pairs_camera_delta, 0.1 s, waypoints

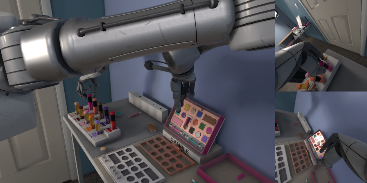R 138 46 809, 3 92 39, 37 -37 85, 14, tips 15 30 134, 16 72 136, 7 47 80, -11 43 71. L -242 18 1232, 3 92 40, 99 -7 10, 25, tips 15 -30 134, 25 -71 135, 6 -71 135, -11 -44 72. Camera 614, -3 -92 -39

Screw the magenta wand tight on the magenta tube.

R: position x=+0 y=-1 z=+0 rotation rx=+0.2 ry=-0.6 rz=-0.1 grip=+1 thumb thumb_x=+0 thumb_y=+0 thumb_z=+0 index index_x=-1 index_y=-2 index_z=+0 middle middle_x=+0 middle_y=+0 middle_z=+0 ring ring_x=+0 ring_y=+0 ring_z=+0 | L: position x=+0 y=+1 z=+0 rotation rx=-1.3 ry=-37.5 rz=-16.3 grip=-1 thumb thumb_x=+0 thumb_y=+0 thumb_z=+0 index index_x=+0 index_y=+0 index_z=+0 middle middle_x=+0 middle_y=+0 middle_z=+0 ring ring_x=+0 ring_y=+0 ring_z=+0
